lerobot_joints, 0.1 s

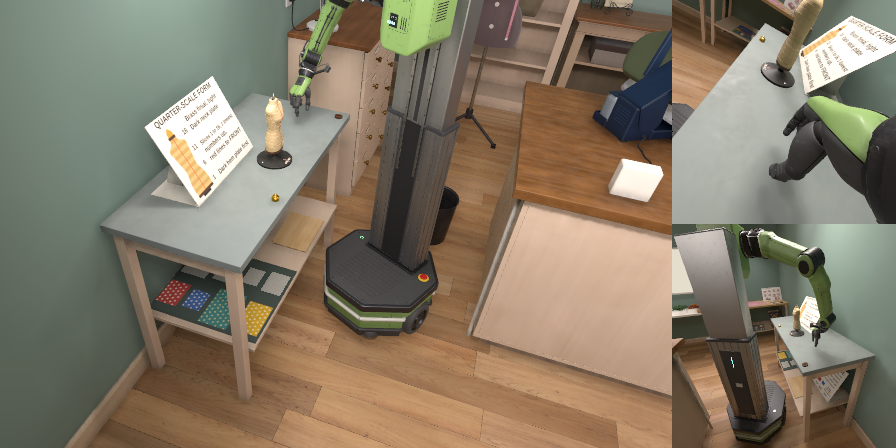R joints -62 53 70 33 47, 51 -484 843, -2 10 -99, 98 18 0, 34, tips 15 13 124, 15 81 125, 6 44 74, -10 40 66. Torso joints 877. Base. Camera 1374 892 1811, -58 -50 -64, -69 72 6
{"j1.pos": -62.3, "j2.pos": 52.6, "j3.pos": 70.4, "j4.pos": 33.3, "j5.pos": 46.9, "grip.pos": 36, "thumb_x.pos": 14.7, "thumb_y.pos": 12.9, "thumb_z.pos": 124.0, "index_x.pos": 14.8, "index_y.pos": 80.8, "index_z.pos": 125.5, "middle_x.pos": 6.0, "middle_y.pos": 43.6, "middle_z.pos": 74.3, "ring_x.pos": -9.8, "ring_y.pos": 40.5, "ring_z.pos": 65.7, "t1.pos": 877.4, "forward.pos": 0.0, "left.pos": 0.0, "turn_left.pos": 0.0}

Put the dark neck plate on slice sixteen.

{"j1.pos": -64.3, "j2.pos": 47.5, "j3.pos": 65.7, "j4.pos": 42.4, "j5.pos": 40.8, "grip.pos": 36, "thumb_x.pos": 14.8, "thumb_y.pos": 12.3, "thumb_z.pos": 124.0, "index_x.pos": 14.6, "index_y.pos": 81.6, "index_z.pos": 125.4, "middle_x.pos": 6.1, "middle_y.pos": 43.7, "middle_z.pos": 73.9, "ring_x.pos": -9.8, "ring_y.pos": 40.3, "ring_z.pos": 65.3, "t1.pos": 877.4, "forward.pos": 0.0, "left.pos": 0.0, "turn_left.pos": 0.0}
